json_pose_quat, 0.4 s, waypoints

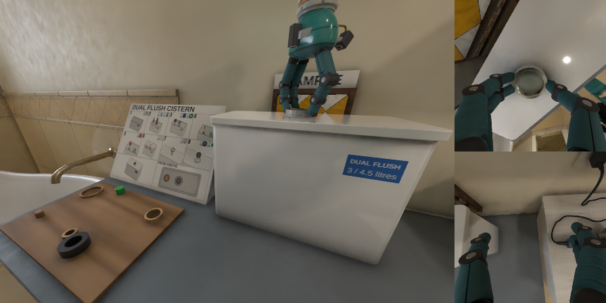R 515 -314 1110, 58 -8 -81, -5 -100 7, 126, tips 0 -75 145, 12 74 147, -12 74 146. L 548 23 1054, 1 -1 -100, -82 -57 -1, 49, tips 0 33 145, 12 -33 146, -12 -32 146. Base. Head 23 20. Camera 194 36 1074, 87 37 -34, 39 -92 0
{"right": {"position": [0.515, -0.314, 1.110], "rotation": [0.040, 0.952, -0.011, 0.304], "gripper": 0.126, "thumb": [0.000, -0.075, 0.145], "index": [0.012, 0.074, 0.147], "middle": [-0.012, 0.074, 0.146]}, "left": {"position": [0.548, 0.023, 1.054], "rotation": [0.001, -0.886, 0.463, -0.008], "gripper": 0.049, "thumb": [0.000, 0.033, 0.145], "index": [0.012, -0.033, 0.146], "middle": [-0.012, -0.032, 0.146]}, "base": [0.000, 0.000, 0.000], "head": [0.400, 0.349]}

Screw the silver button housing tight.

{"left": {"rotation": [0.004, -0.631, 0.776, -0.005], "gripper": 0.034, "thumb": [0.000, 0.011, 0.139], "index": [0.012, -0.015, 0.142], "middle": [-0.012, -0.015, 0.142]}, "head": [0.408, 0.348]}
